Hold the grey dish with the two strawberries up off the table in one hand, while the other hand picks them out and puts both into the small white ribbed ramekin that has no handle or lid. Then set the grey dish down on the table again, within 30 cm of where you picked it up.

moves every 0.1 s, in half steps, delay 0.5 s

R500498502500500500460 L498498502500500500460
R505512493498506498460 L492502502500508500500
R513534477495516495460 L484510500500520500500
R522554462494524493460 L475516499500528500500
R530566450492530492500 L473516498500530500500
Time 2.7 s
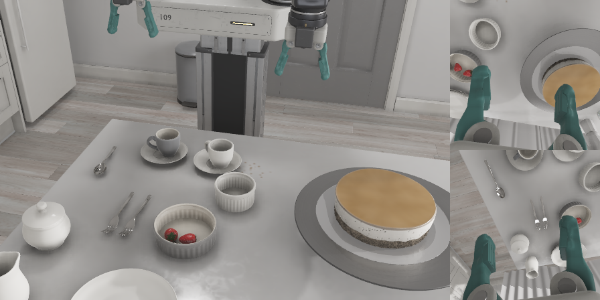C532 R454582493500600500598500479072e452493562 L538594470500600500598500479072e538496535

R533574445490534490500 L471516500500532500500
R533576445490536490500 L474516502500532500500
R533574445490536490500 L472516502498532500500
R530574444488536491500 L473514500498530500500
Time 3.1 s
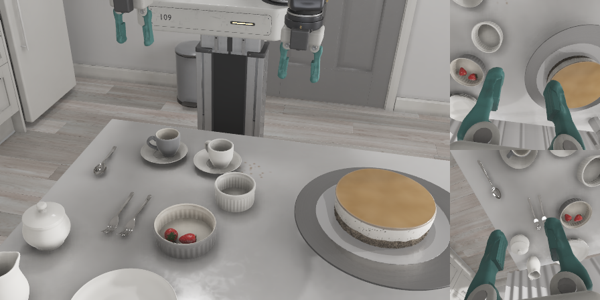C532 R457588488502600498595497469026e452495556 L535596470500600500594500467032e537497533

R532574443487536489500 L473514500500530500500
R532576443487538489500 L473516500500530500500
R532576443490536490500 L473516500500532500500
R533576445490536490500 L471516500500532500500
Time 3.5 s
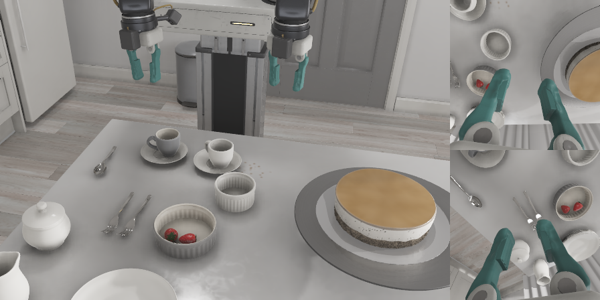C532 R463604477507599491584489447026e454504543 L529600469500600500585500447032e536499531

R531576446488536491500 L473516500500530500500
R529578448488536491500 L471516500500530500500
R525578455488536491500 L471516500498532500500
R518576463490534490500 L473514500498532500500
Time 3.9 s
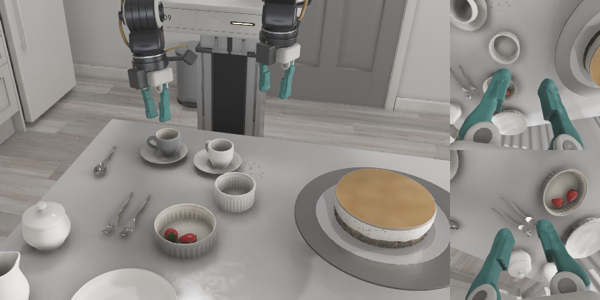C532 R471622463511598481565479427026e458516531 L523604469500600500569500427032e535500528

R515570474490528490500 L473514500500530500500
R507562486490524492500 L473514500500530500500
R503540495493516495500 L480512501500522500500
hold
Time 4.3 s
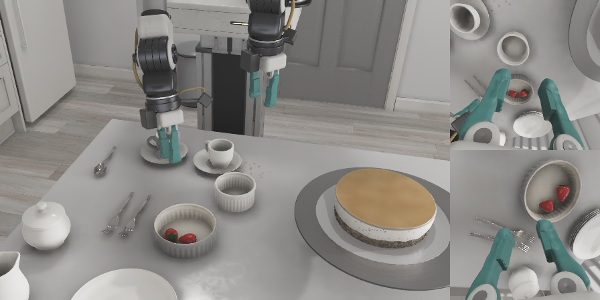C532 R477639452511595472543470415026e464532523 L517607468500600500550500414032e534503526

R500502502
hold
L498498502
L498498502
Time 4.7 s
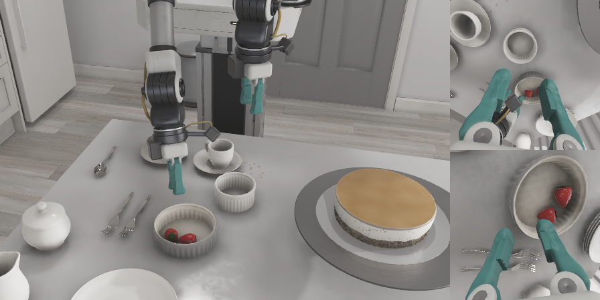C532 R478650449511594466529465411026e466544520 L513610468500600500534500406032e533505523

hold
R498496502 L499496504
hold
hold
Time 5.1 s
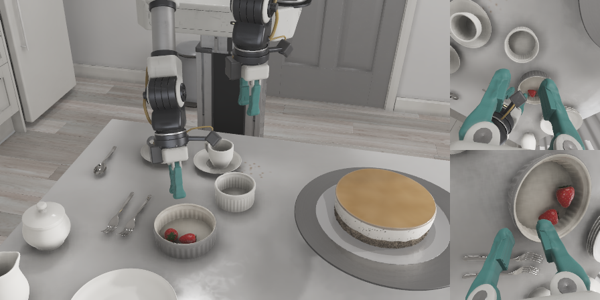C532 R478650449511593466529464411026e466544520 L513610468500600500534500406032e533505523

hold
R500514502
R502532500
R502546500
R500550500
R500544502
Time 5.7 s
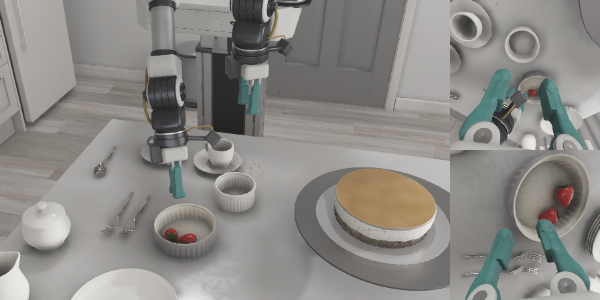C532 R478650449511593466529464411026e466544520 L513610468500600500534500406032e533505523

R499530504
R499514504 L499498504
R498504502
hold
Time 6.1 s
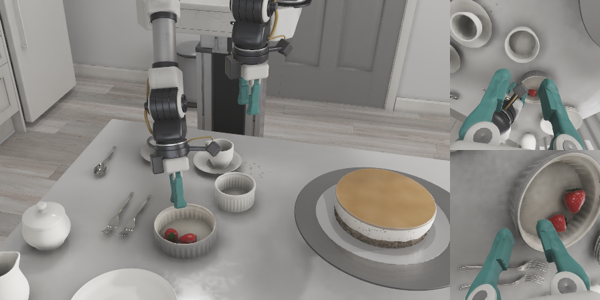C532 R478659449511593466529464411026e466552519 L513610468500600500534500406032e533505523

R500498502500500500474
hold
hold
hold
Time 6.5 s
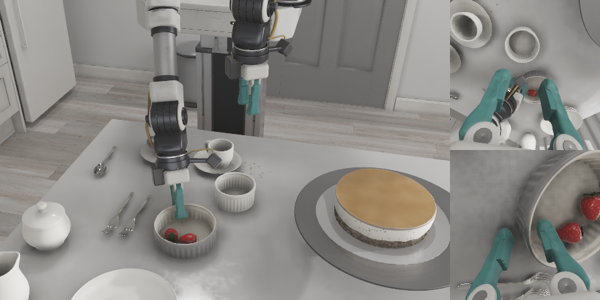C532 R478663449511593466529464411026e466556519 L513610468500600500534500406032e533505523

hold
hold
R498494502
R498482502
R496466501498496500500
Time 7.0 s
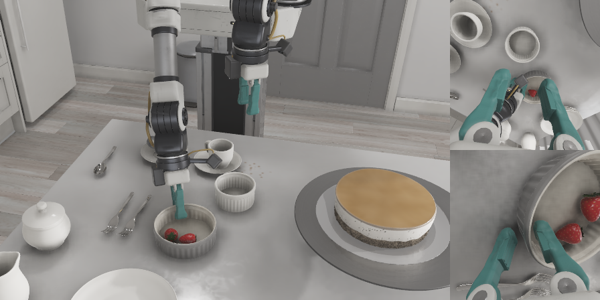C532 R479663449511593466529464411006e466556519 L513610468500600500534500406032e533505523

R493452506498492498500
R489446515498488498500 L497500503
R478448532500486500500 L482510500498504502500
R472454547500484500500 L465524498495506505500
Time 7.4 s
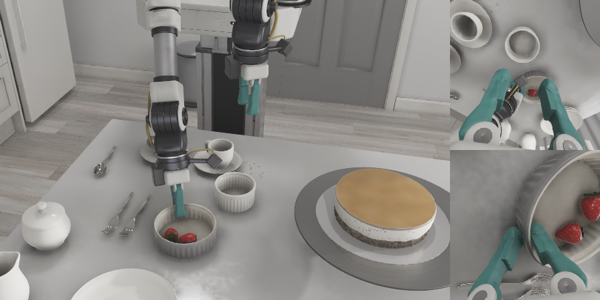C532 R478662449510594467529465411006e466555519 L513610468500600500534500406032e533505523

R464468559500482500500 L444538496493508506500
R464482566500482498500 L429546496491508506500
R464490568500484498500 L421552493490508509500
R467490563500484500500 L417554494488510509500
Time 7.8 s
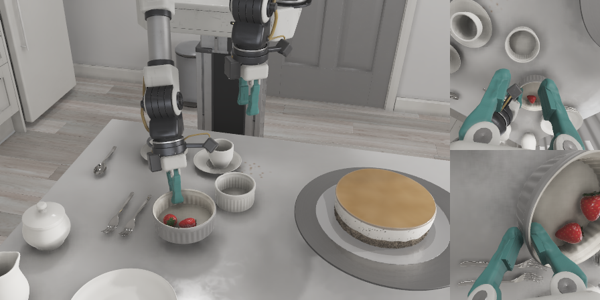C532 R475652453513594467537465414006e462544520 L511612468499600500533500406032e532505522

R472492556500486500500 L417554494488510509500
R475492551500488500500 L419548494488510509500
R477492544500488498500 L425540494490508509500
R480494539500490498500 L435530494492508508500
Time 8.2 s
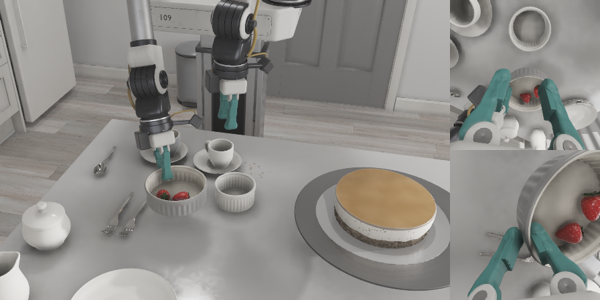C532 R469648465517593468546464419006e449533522 L498621467495600495528497404032e527512517

R485494532500492500500 L446520496493506506500
R490494527500494500500 L458512497493504506500
R495496515 L477504499
L492500502
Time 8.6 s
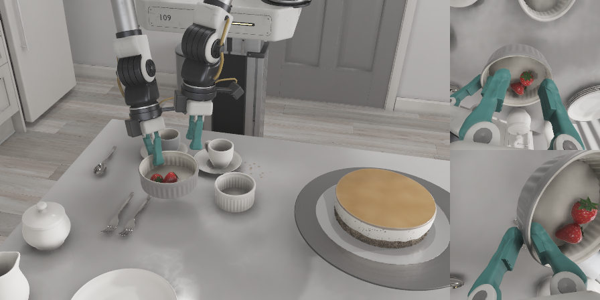C532 R464647475520593471554464423006e440529525 L482631465489599489522491403032e518520513

hold
R500496502498500498500
hold
hold
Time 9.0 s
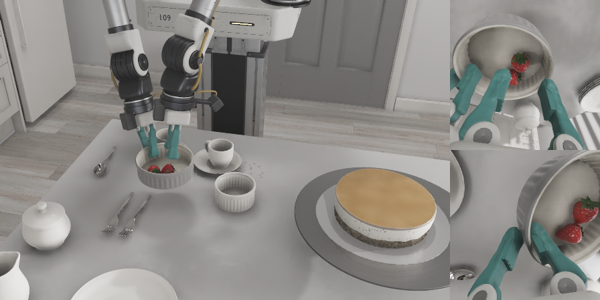C532 R461647480521594472557465426006e436527526 L473635464485598485519488403032e514525512

hold
hold
L502498502
R502496502 L504498501
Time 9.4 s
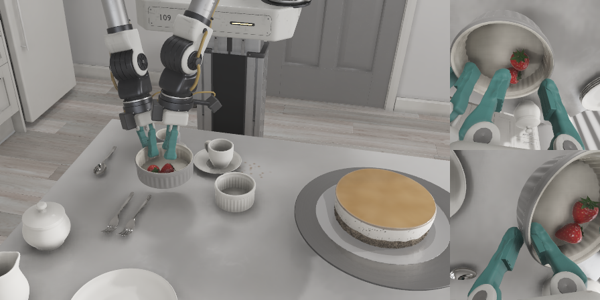C532 R461647480522593472557464426006e435528526 L473635464485598485519488403032e514525512

hold
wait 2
L495512505513496503504
L490528509524492505500
L493544506519492504500
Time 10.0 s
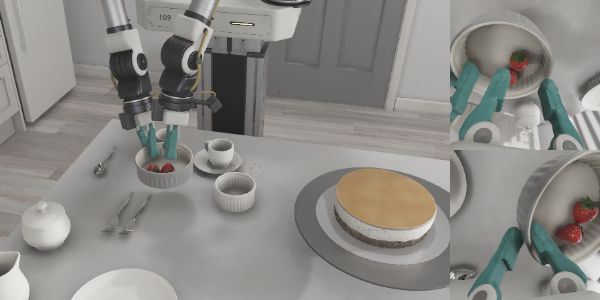C532 R461647480522593472557464426006e435528526 L473635464485598485519488403032e514525512

L498548502
L501542504
L501528504
L501514504
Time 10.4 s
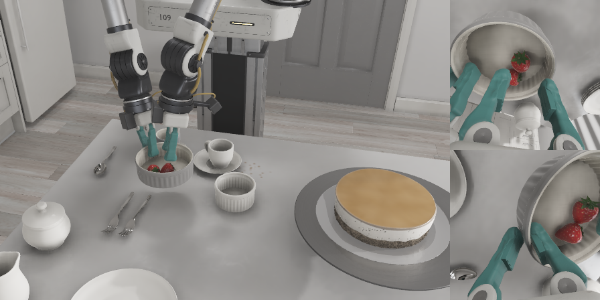C532 R461647480522593472557464426006e435528526 L472638465484598493522497403032e515529509

hold
hold
L500498502500500500484
hold
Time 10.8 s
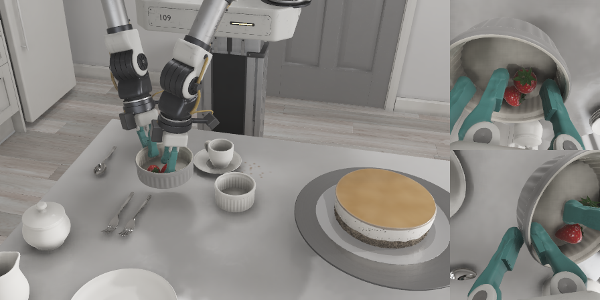C532 R461647480522593472557464426006e435528526 L472647465483599496524500403036e514536507

hold
hold
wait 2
L502496502
L502480502500500500495
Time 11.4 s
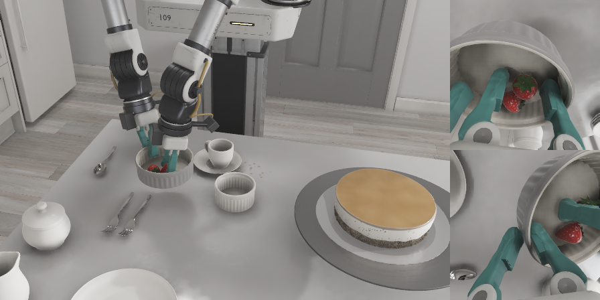C532 R461647480522593472557464426006e435528526 L471647465483598496524500403035e514537506

L500462502
L500446502
L507442503
L532452505501504504500
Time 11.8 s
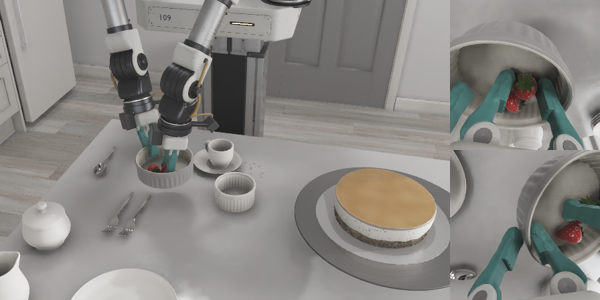C532 R461647480522593472557464426006e435528526 L472647465483599496524500403023e514537506

L563468506499508506500
L588484507498510509500
L602496508498512511500
L602512508500514510500
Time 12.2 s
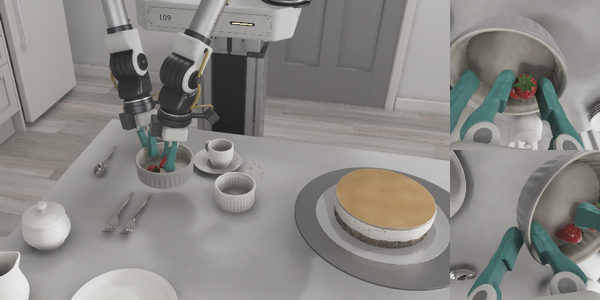C532 R461647480522593472557464426006e435528526 L472639465483598496524500403023e516529509

L594528509500512510500
L572548508500510508500
L544558506498510509500
L521558503499508506500
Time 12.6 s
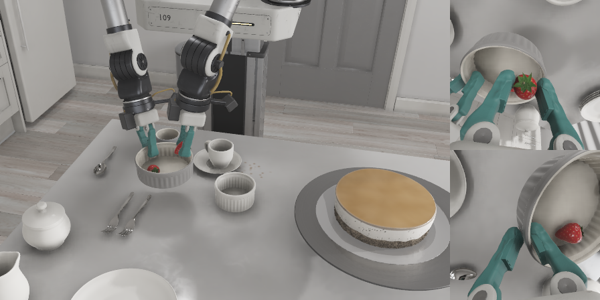C532 R461647480522593472557464426006e435528526 L485634466478598495518499402023e531523508

L509548502499504504500
L503528503498502500500
hold
hold
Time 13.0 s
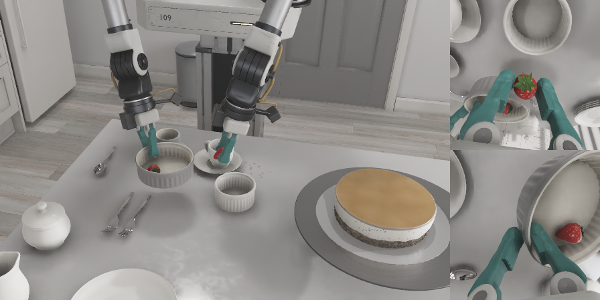C532 R461647480522593472557464426006e435528526 L502641467471596498510501400023e546529505

hold
hold
hold
hold
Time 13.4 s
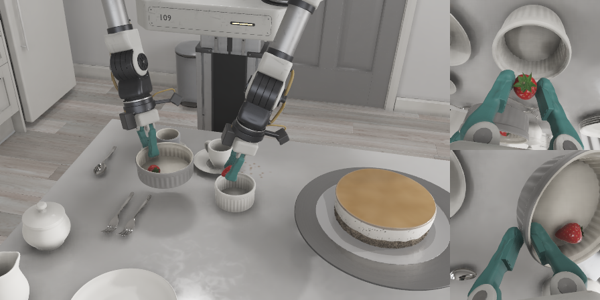C532 R461647480522593472557464426006e435528526 L504650467469595498506500400023e548535503

L498498500
hold
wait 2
L500510502
L502524502
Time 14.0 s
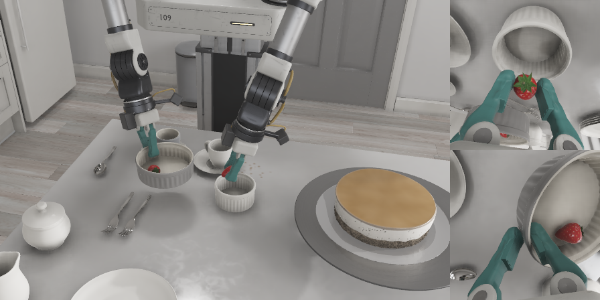C532 R461647480522593472557464426006e435528526 L504650467469595498507500400023e548535503

L502542502
L500554502
L500550502
L500534502500500500510
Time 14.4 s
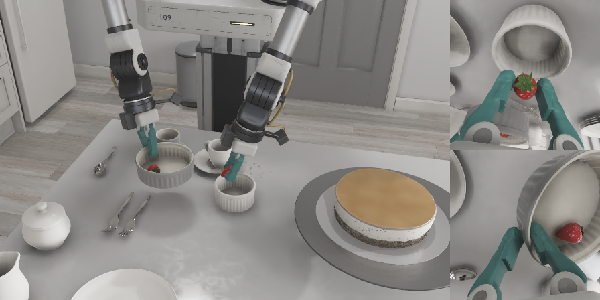C532 R461647480522593472557464426006e435528526 L504650467469595498506500400023e548536503

L500516502498500500508
hold
hold
R500498502498498498500 L499494504
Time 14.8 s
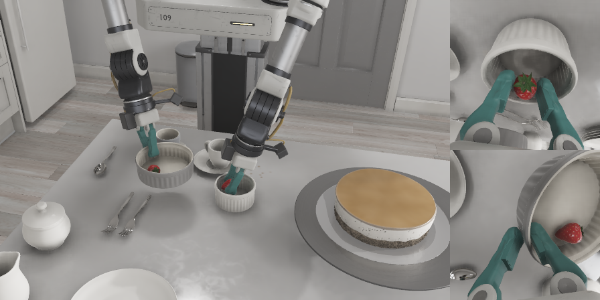C532 R461647480522593472557464426006e435528526 L504661467469595498506500400023e547544500

R498498500498492498500 L498478502
R493496497498484500500 L500460502
R490496494500476500500 L500440502
R490496490500470498500 L498430502
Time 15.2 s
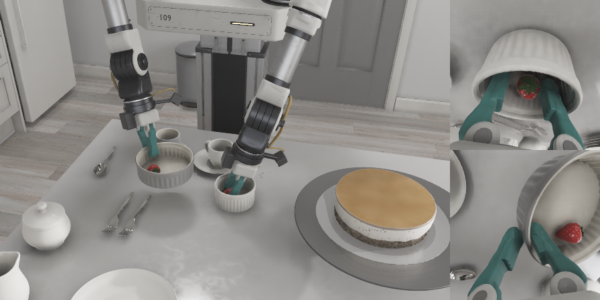C532 R461647480522593472557464426006e435528526 L504663467469595498506500400032e547546500

R487496489498466498500 L496430501500508498500
R489496488498464498500 L494436501497516497500
R489496488498464498500 L482438500495520495500
R491496486498466498500 L469438499495524495500
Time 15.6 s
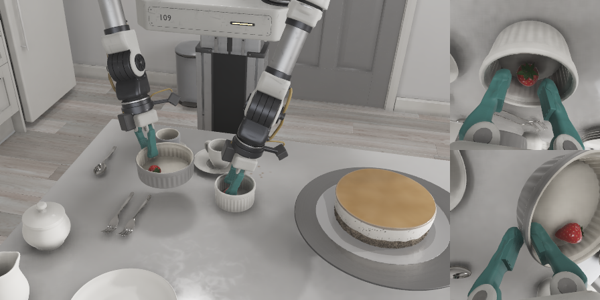C532 R460647479525594475567465434006e432529527 L504654467469595497506499400031e548540501

R491496486498466498500 L452448495493526495500
R493496487500466500500 L437464494493526495500
R495494485500466498500 L427482494492526494500
R496496484498464498500 L425492494492524494500
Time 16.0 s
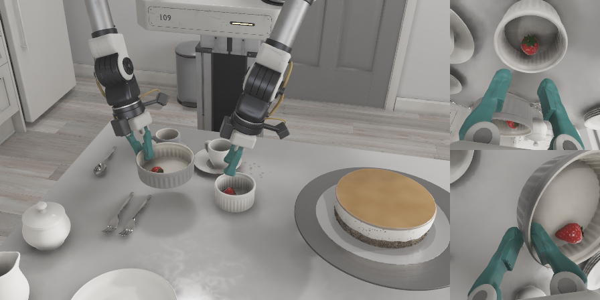C532 R458647477531593481580464452006e426533527 L503642467471596498498497400031e547529505

R496496484498464498500 L431498495493522495500
R498496484498466500500 L436498496495522495500
R501496485500466498500 L444498496495520495500
R501496485500466498500 L452500497495516497500
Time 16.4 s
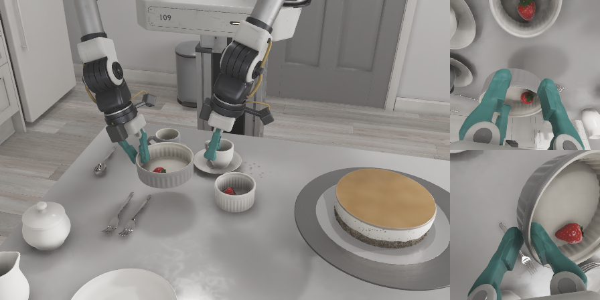C532 R456647473534593490590464473006e424538527 L491634465474597498479493403031e539526506

R501496487500472498500 L460500497496512499500
R504496491500480500500 L469500499496510499500
R503498497500490500500 L484498500
L496496501498502500500
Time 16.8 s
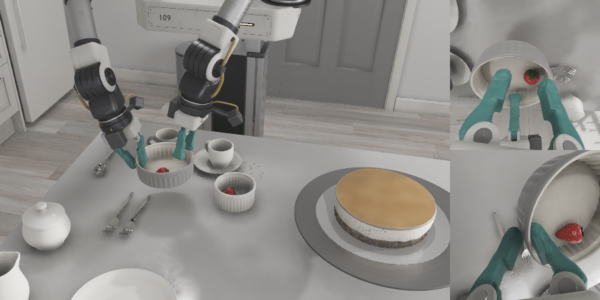C532 R456647470536593499593464497006e423543525 L477634464478598498463490407031e529529505

hold
R500494502500500498500
hold
R500496502
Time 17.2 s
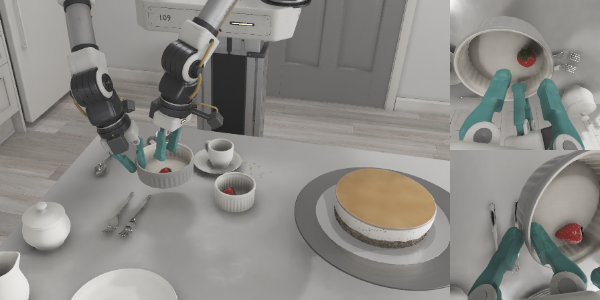C532 R456647467536593504593464512006e425547524 L470635463479598498457489411031e524531505

L500506502
L502518502500498500500
L502534502
L503546503
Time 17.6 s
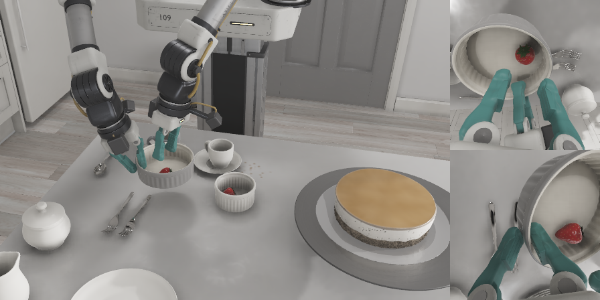C532 R456647467536593504592464512006e425547524 L470634463479598497457488411031e524531505

L501546504
L500534502
L502520502498500500493
L502508500
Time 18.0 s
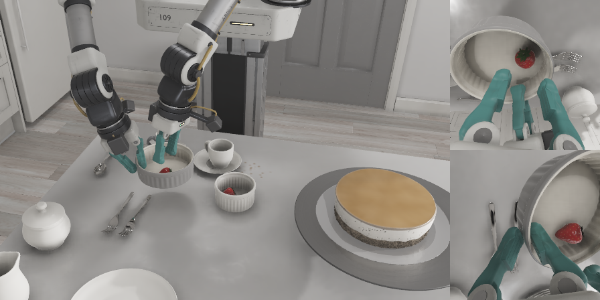C532 R456647467536593504593464512006e425547524 L470638463479598497457488410031e524534504

hold
L502498502
L502498502500500500490
L502498502500500500490
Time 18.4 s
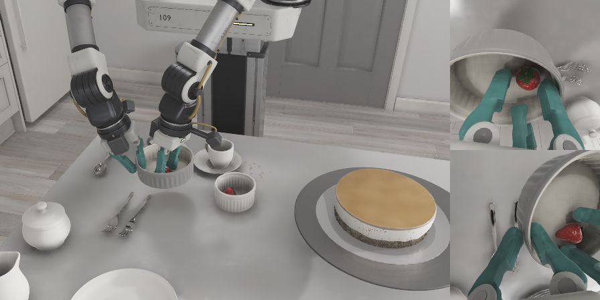C532 R456647467536593504592464512006e425547524 L470646463479598497457488410031e522540503

L500494502
L500480502
L500464502
L500448502500500500504
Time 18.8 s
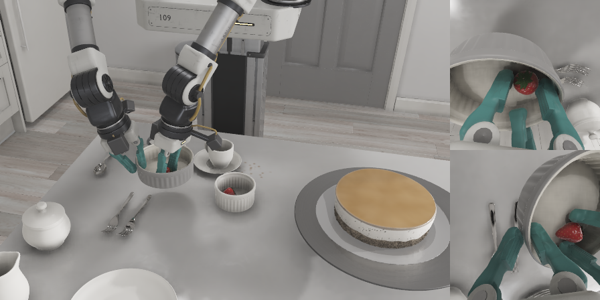C532 R456647467536593504592464512006e425547524 L471647462479598497457488410025e522540503

L507440503502498498500
L532450507503486495500
L560468511505474493500
L577484513506466492500
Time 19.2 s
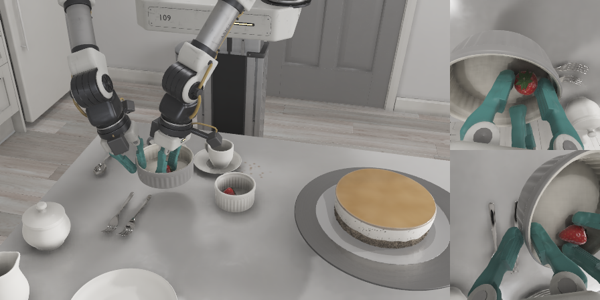C532 R456647467536593504592464512006e425547524 L471643462479598497457488410023e523538503

L585496512506464490500
L585502514506464488500
L585506514506464488500
L581514514506462490500
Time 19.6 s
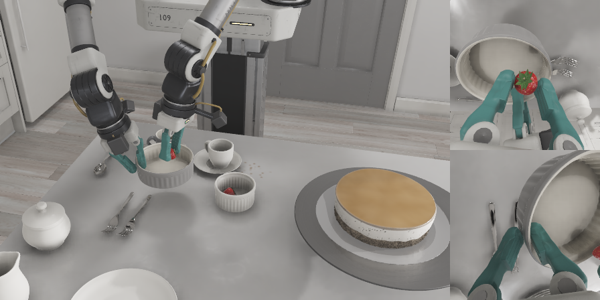C532 R456647467536593504592464512006e425547524 L479633464482598496468491406023e526528506

L579524513506462490500
L570538511506464488500
L558548510506466488500
L537550508504472491500
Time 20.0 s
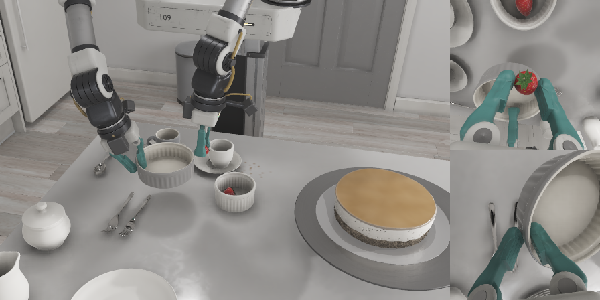C532 R456647467536593504592464512006e425547524 L494634465489599496490495401023e530522509

L520546506503480495500
L507528505
hold
L500498502498500498500
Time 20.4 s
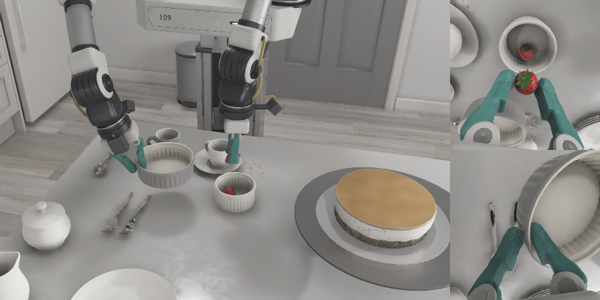C532 R456647467536593504593464512006e425547524 L509643467498600499519500402023e530524507

hold
L500498502500500500500
L500506502
L498518500
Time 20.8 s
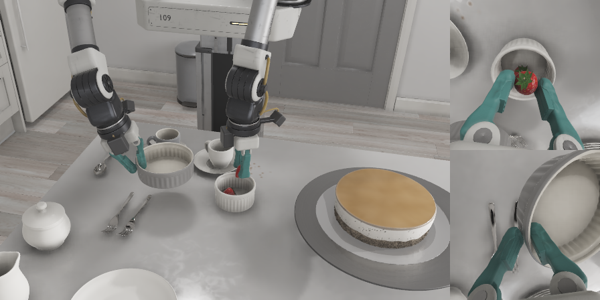C532 R456647467536593504593464512006e425547524 L511648468499600500525501403023e529529505

L498534500
L500550500
L500552502
L500542502
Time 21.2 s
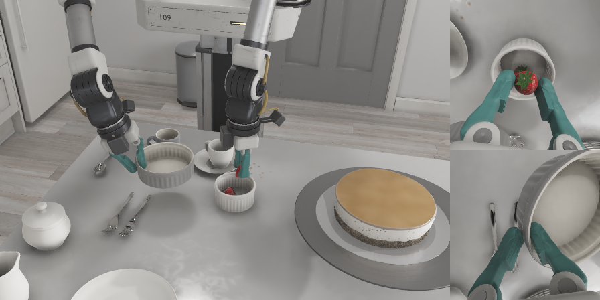C532 R456647467536593504593464512006e425547524 L511649468500600500525500403023e529529505

L500526502498500500510
L500510502498500500507
hold
hold
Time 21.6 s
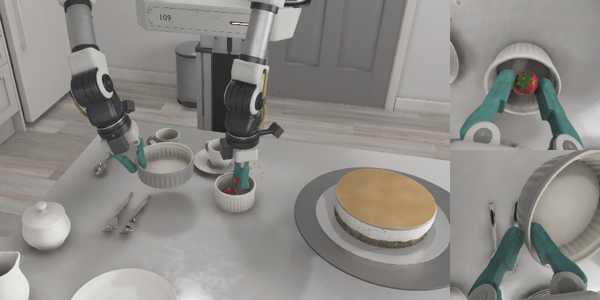C532 R456647467536593504593464512006e425547524 L510658467500600500525501403023e527537502

hold
hold
L500488502
L500468502
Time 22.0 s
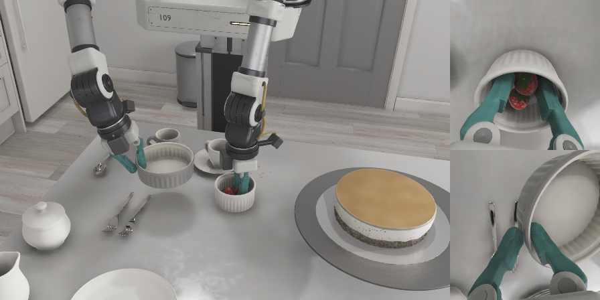C532 R456647467536593504593464512006e425547524 L510662468500600500525500403026e527540502

R503496497500508498500 L500448502
R508498490500522498500 L500432502
R513500487500532500500 L505424505502500500530
R517498484500538500500 L515420511
